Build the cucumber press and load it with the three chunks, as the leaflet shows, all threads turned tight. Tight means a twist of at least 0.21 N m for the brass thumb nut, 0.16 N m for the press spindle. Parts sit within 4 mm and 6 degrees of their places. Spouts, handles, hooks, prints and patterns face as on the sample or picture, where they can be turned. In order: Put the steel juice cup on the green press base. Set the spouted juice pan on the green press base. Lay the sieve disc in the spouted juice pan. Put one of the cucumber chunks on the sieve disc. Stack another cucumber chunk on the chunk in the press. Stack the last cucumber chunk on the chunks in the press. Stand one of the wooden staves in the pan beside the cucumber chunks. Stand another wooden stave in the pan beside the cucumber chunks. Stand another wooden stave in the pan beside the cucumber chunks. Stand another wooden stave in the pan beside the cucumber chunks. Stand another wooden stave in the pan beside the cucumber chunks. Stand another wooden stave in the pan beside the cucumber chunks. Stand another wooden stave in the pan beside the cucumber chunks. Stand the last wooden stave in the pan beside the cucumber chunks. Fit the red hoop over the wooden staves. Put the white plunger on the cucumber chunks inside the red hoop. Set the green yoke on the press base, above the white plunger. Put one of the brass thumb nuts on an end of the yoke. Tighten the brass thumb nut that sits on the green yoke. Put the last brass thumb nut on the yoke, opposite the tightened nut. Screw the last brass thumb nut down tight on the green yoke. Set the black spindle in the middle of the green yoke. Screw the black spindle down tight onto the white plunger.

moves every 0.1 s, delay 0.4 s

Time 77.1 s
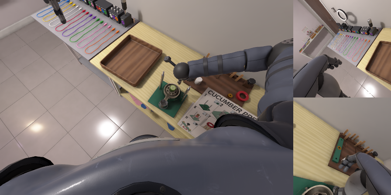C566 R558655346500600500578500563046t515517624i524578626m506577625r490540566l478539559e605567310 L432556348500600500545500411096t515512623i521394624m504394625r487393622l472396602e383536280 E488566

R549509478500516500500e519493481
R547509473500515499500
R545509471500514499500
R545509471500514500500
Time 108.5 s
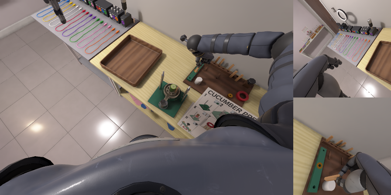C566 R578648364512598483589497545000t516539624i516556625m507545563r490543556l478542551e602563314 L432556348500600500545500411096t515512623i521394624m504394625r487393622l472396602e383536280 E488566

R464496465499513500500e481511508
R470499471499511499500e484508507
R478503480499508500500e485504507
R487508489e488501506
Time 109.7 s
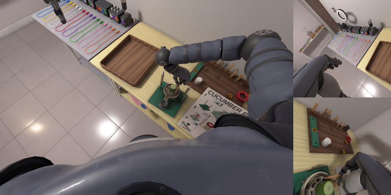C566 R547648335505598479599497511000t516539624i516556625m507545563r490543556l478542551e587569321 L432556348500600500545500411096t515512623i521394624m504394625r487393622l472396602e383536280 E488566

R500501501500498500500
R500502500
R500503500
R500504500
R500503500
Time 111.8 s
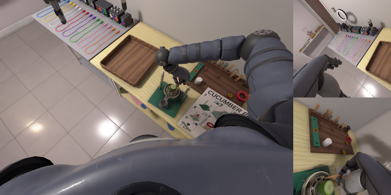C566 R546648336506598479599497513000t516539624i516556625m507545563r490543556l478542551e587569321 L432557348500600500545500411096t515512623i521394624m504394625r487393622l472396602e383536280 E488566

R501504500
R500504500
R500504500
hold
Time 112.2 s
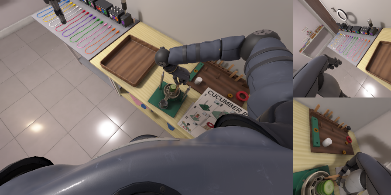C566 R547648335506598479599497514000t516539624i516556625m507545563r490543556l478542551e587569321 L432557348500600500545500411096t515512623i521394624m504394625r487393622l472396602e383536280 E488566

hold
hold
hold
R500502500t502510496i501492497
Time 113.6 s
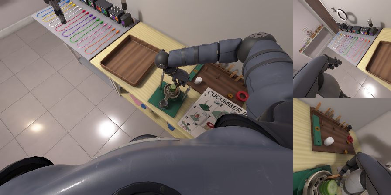C566 R547652335506598479599497514000t516538623i516558625m507545563r490543556l478542551e586571321 L432557348500600500545500411096t515512623i521394624m504394625r487393622l472396602e383536280 E488566

Rm500497505l500499503
Rt499497501i499501500m500500505r500499506l501498505
Rm500500504l501500503
R500499500r500500502l500501503
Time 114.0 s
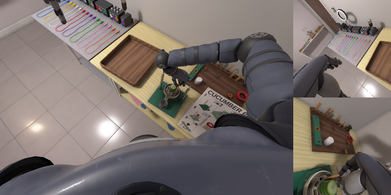C566 R547652335506598479599497514002t516536624i516560625m507545564r490542556l478542551e586571321 L432557348500600500545500411096t515512623i521394624m504394625r487393622l472396602e383536280 E488566

R500494500m500500502r500500502l500500502
R500488500t500499500i500502500m500500502r500500502
R500484500r500500502
R502485502500499500500t500499500m499500502r500500502l501500501
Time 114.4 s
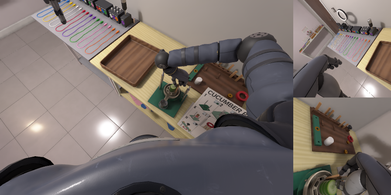C566 R547652335506598479599497514005t515532624i515561625m507543570r490541563l478540557e586571321 L432557348500600500545500411096t515512623i521394624m504394625r487393622l472396602e383536280 E488566

R509490509501497499500m499500502l501500501
R517496518502494499500m500500502
R526501527503491498500l500499501e511488498
R532504534504490498500
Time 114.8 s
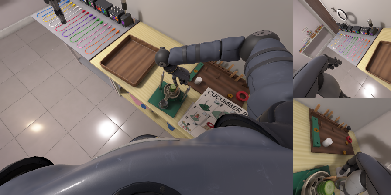C566 R547647335506598479599497514006t515532624i516562625m507543572r490541564l478540558e588569321 L432557348500600500545500411096t515512623i521394624m504394625r487393622l472396602e383536280 E488566

R535506538504489498500
R536507539504488499500
R536507539505487499500
R537507539505488498500e512494494
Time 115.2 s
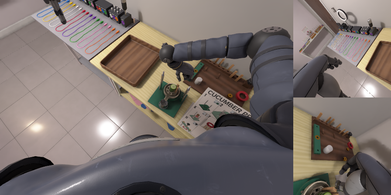C566 R555645345510598483597494523007t515531624i516563625m507543574r490541566l478539560e593564320 L432557348500600500545500411096t515512623i521394624m504394625r487393622l472396602e383536280 E488566

R537508539505488498500e510494495
R536507539505488499500e510497494
R536507539505488500500e509499494
R537508539505488500500e507500495
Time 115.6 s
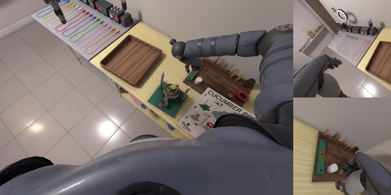C566 R569648359513599489592492537007t515531624i516563625m507543574r490541566l478539560e597562317 L432556348500600500545500411096t515512623i521394624m504394625r487393622l472396602e383536280 E488566

R537508539506487500500
R537507538506487500500
R537508538505488500500
R536509538505488500500
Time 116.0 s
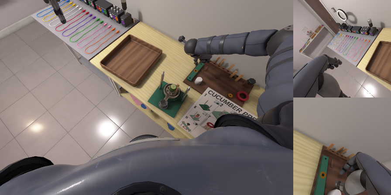C566 R586651378516599499583487554007t515531624i516563625m507543574r490541566l478539560e602561315 L432556348500600500545500411096t515512623i521394624m504394625r487393622l472396602e383536280 E488566

R532511536505489501500e489511504
R528512530505491501500
R518512521504494501500
R509512510502497500500
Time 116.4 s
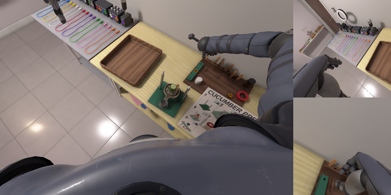C566 R600654393516598508574483565007t515531624i516563625m507543574r490541566l478539560e602563314 L432556348500600500545500411096t515512623i521394624m504394625r487393622l472396602e383536280 E488566

R502507504
R500503501
hold
hold
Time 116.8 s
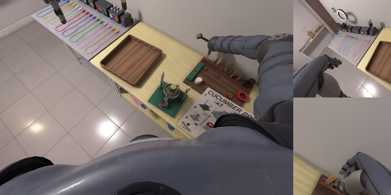C566 R612659406514598515564480574007t515531624i516563625m507543574r490541566l478539560e596570316 L432556348500600500545500411096t515512623i521394624m504394625r487393622l472396602e383536280 E488566

R501505501
R501511503500499500500
R501514502
R500513501
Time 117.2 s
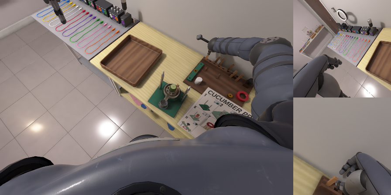C566 R613661407514598516564479574007t515531624i516563625m507543574r490541566l478539560e595571316 L432556348500600500545500411096t515512623i521394624m504394625r487393622l472396602e383536280 E488566

R500507500
hold
hold
Rt500505500i500497500
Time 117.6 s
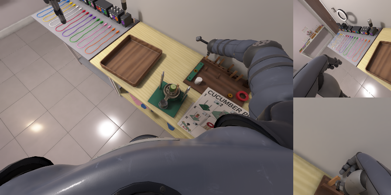C566 R613664408514598516563479575007t515531624i516563625m507543574r490541566l478539560e592575316 L432556348500600500545500411096t515512623i521394624m504394625r487393622l472396602e383536280 E488566

Ri500496500
Rt500505500i500496500
Rt500504500i500496500
Rt500501500i500499500
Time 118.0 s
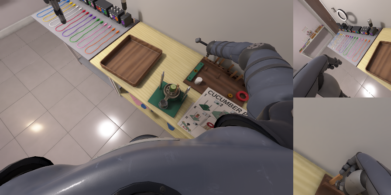C566 R613666408514598516563479575007t515531624i516563625m507543574r490541566l478539560e590577316 L432556348500600500545500411096t515512623i521394624m504394625r487393622l472396602e383536280 E488566

Rt501506498i501494498m500500499r500500499l501500499
Rt501510497i502490497m500500497r500500497l501500497
Rt501511496i502490496
Rm500500497r500500497l501500497
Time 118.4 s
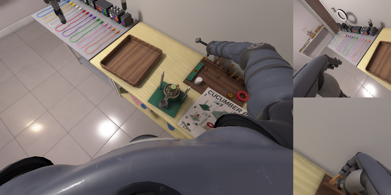C566 R613666408514598516563479575000t515537625i516558625m507543574r490541566l478539560e590577316 L432556348500600500545500411096t515512623i521394624m504394625r487393622l472396602e383536280 E488566

R500496500m500500497r500500497l501501497
R500492500i501490497m500500497
R500487500m500500497r500500497l500500498
R500486499m500500497l500500498
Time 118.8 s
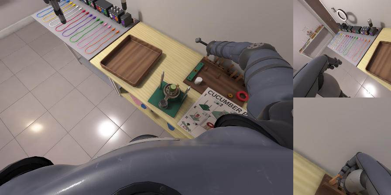C566 R613666408514598516563479575000t515539624i517556625m507543571r490541563l479539557e590577316 L432556348500600500545500411096t515512623i521394624m504394625r487393622l472396602e383536280 E488566

R500487500m500500497r500501497l500500498
R500490500
R500494500m500500497r500501498l500501498
hold
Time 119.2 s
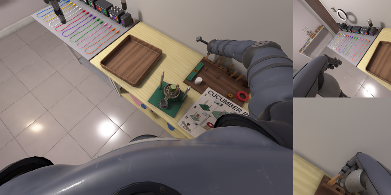C566 R613663408514598516563479575000t515539624i516556625m507544568r490541560l479540555e593574316 L432556348500600500545500411096t515512623i521394624m504394625r487393622l472396602e383536280 E488566

hold
Rm500501499r500501499l500501499
R499499499
R497495498
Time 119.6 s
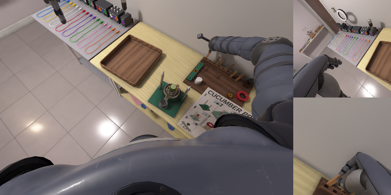C566 R613659408514598516563479575000t515539624i516556625m507544564r490541557l479540552e596570316 L432556348500600500545500411096t515512623i521394624m504394625r487393622l472396602e383536280 E488566

R494490494
R486488486500500501500e517482494
R477488477e521480490
R469490469e520482489
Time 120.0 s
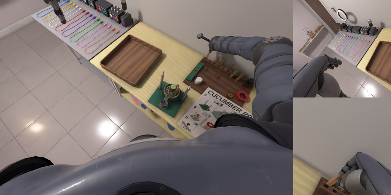C566 R613658407514598516563479575000t515539624i516556625m507545563r490542556l478541551e597570315 L432556348500600500545500411096t515512623i521394624m504394625r487393622l472396602e383536280 E488566

R464491464499499500500
R462493463
R462493463499499501500
R462494463
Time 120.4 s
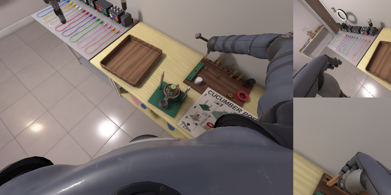C566 R604653399513598516563479575000t515539624i516556625m507545563r490542556l478541551e605562312 L432556348500600500545500411096t515512623i521394624m504394625r487393622l472396602e383536280 E488566

R462494463499499501500e503497498
R462495463e500497501
R462494463499499501500e498499502
R462494463e495502504
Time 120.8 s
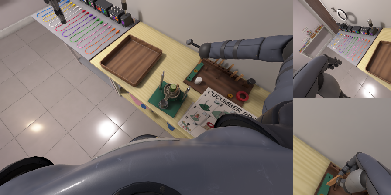C566 R588650383512598516562480576000t515539624i516556625m507545563r490542556l478541551e610560308 L432556348500600500545500411096t515512623i521394624m504394625r487393622l472396602e383536280 E488566

R462494463499499500500e493503506
R462495463499499500500e490506508
R462494463499499501500e486506510
R463495464
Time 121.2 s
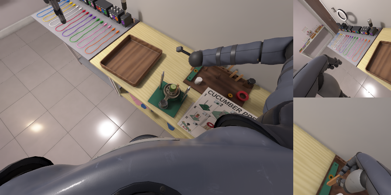C566 R572648367511598515561481577000t515539624i516556625m507545563r490542556l478541551e609560309 L432556348500600500545500411096t515512623i521394624m504394625r487393622l472396602e383536280 E488566

R465496466499499500500
R471498472
R478501479
R487506486
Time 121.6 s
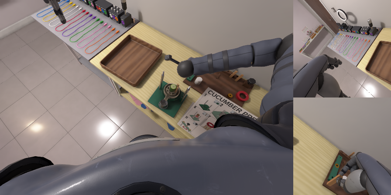C566 R557645353510598515561482578000t515539624i516556625m507545563r490542556l478541551e606561312 L432556348500600500545500411096t515512623i521394624m504394625r487393622l472396602e383536280 E488566

R493509491499500501500
R496507494
R496504494e494502503
R497502495
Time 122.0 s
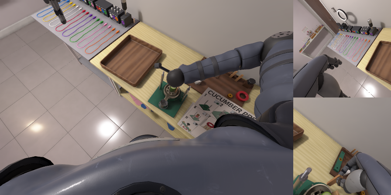C566 R546645342510598514560482578000t515539624i516556625m507545563r490542556l478541551e598567316 L432556348500600500545500411096t515512623i521394624m504394625r487393622l472396602e383536280 E488566

R498500498
hold
hold
hold
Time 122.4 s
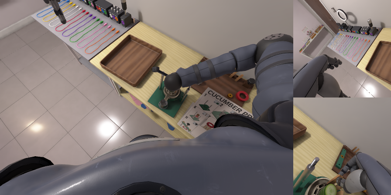C566 R544647339509599514560483578000t515539624i516556625m507545563r490542556l478541551e595569317 L432556348500600500545500411096t515512623i521394624m504394625r487393622l472396602e383536280 E488566

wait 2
R500501500500501499500
R501503500
R500505500500501500500
R500505500
R500505500
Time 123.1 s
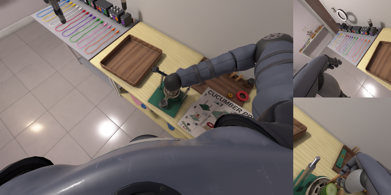C566 R544647339509599514560483578000t515539624i516556625m507545563r490542556l478541551e595569317 L432556348500600500545500411096t515512623i521394624m504394625r487393622l472396602e383536280 E488566

hold
hold
hold
R500502500t501505498i501495498
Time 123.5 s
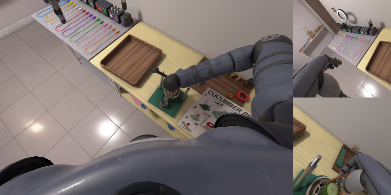C566 R544649340510599514561483577000t515539624i516556625m507545563r490542556l478541551e595570317 L432556348500600500545500411096t515512623i521394624m504394625r487393622l472396602e383536280 E488566

R500504500t500501500i500499500
Rt500499500i500502500
Rt500498500i500503500
Rt500497500
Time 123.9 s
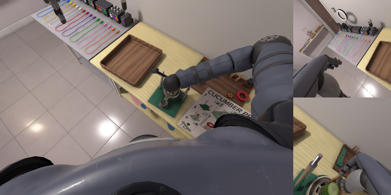C566 R544650340510599514561483577000t515539624i516556625m507545563r490542556l478541551e595570317 L432556348500600500545500411096t515512623i521394624m504394625r487393622l472396602e383536280 E488566

Rt500498500
Rt500497500i499501500m500500502r500498502l500499501
Ri499501500m500499507r500498506l501498505
Rt500498500i499501500m500500505l500499504
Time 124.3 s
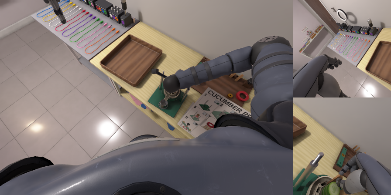C566 R544651340510599514561483577000t515537624i516559625m507545563r490542556l478541551e594571317 L432556348500600500545500411096t515512623i521394624m504394625r487393622l472396602e383536280 E488566

Ri500501500m499500503l501499506
Rm499498504r500500502
Rm500498504r500500502l501499504
R500495500m500499504r500500502l500500502
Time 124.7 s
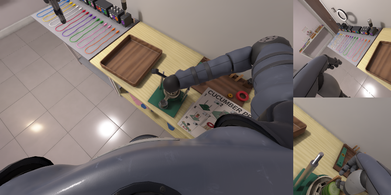C566 R544651340510599514561483577004t515533624i516560625m507544568r490540561l478540554e594571317 L432556348500600500545500411096t515512623i521394624m504394625r487393622l472396602e383536280 E488566

R500489500t500498500i499502500r500500502
R501486500r500500502
R502485501i500501500m500501501
R510489505m500501501e510489497
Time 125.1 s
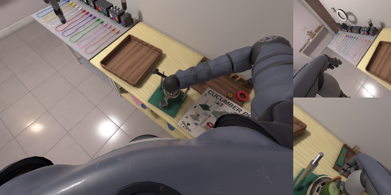C566 R544650339510599514561483577004t515533624i516561625m506542572r490540564l479539559e595570317 L432556348500600500545500411096t515512623i521394624m504394625r487393622l472396602e383536280 E488566

R519495511501500499500e514489494
R530501518502500499500e520487490
R538504522502500498500
R544505525502501498500
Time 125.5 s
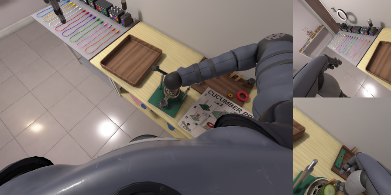C566 R545645340510599514561483577007t514531624i515563625m506543574r490540566l479539560e596568316 L432556348500600500545500411096t515512623i521394624m504394625r487393622l472396602e383536280 E488566

R545506526503501498500
R546507527503500498500e520491484
R545507526503500498500e517490486
R545506526503500498500
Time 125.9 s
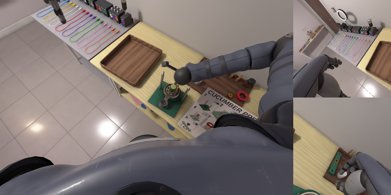C566 R561646349513598516561480577007t515531624i516563625m506543574r490540566l479539560e607562310 L432556348500600500545500411096t515512623i521394624m504394625r487393622l472396602e383536280 E488566

R545506526502501498500
R545507526502501498500
R545507527503500498500e506497494
R545507527503500498500
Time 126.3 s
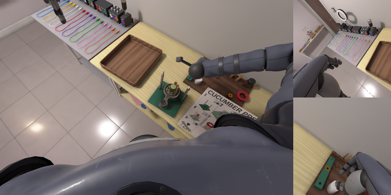C566 R580649361516597520561475575007t515531624i516563625m506543574r490540566l479539560e614559304 L432556348500600500545500411096t515512623i521394624m504394625r487393622l472396602e383536280 E488566

R545506527503501498500
R545506526503501498500
R545506526503500498500
R545507526502500498500e494506506
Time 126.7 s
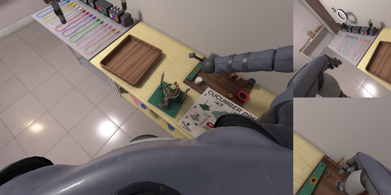C566 R597652371518596523560471574007t515531624i516563625m506543574r490540566l479539560e617558301 L432556348500600500545500411096t515512623i521394624m504394625r487393622l472396602e383536280 E488566

R544508526503500498500e490507509
R540509524503501498500
R535511520502501498500
R523511515
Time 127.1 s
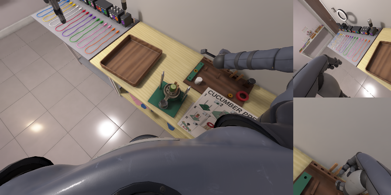C566 R617654382521594526560467573007t515531624i516563625m506543574r490540566l479539560e617560300 L432556348500600500545500411096t515512623i521394624m504394625r487393622l472396602e383536280 E488566

R512511508501500499500
R504508503
hold
hold
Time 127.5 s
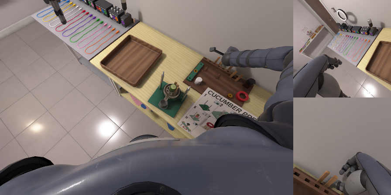C566 R634659392523593528560463571007t515531624i516563625m506543574r490540566l479539560e611567305 L432557348500600500545500411096t515512623i521394624m504394625r487393622l472396602e383536280 E488566

hold
R501502501500499500500
R503505503500497500500
R503508504
